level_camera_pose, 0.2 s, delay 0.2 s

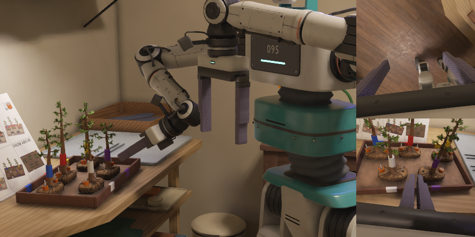R -168 456 1689, -76 55 34, 41 0 91, 6. L 90 288 1246, 0 100 0, -48 0 88, 128. Base. Camera 559, 0 20 98, 100 2 0
R458614672424555534541500591006 L522572561500600500452500588128 B500500500

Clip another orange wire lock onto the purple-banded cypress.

R458614672424555534541500591008 L522572562500600500452500588128 B510498379
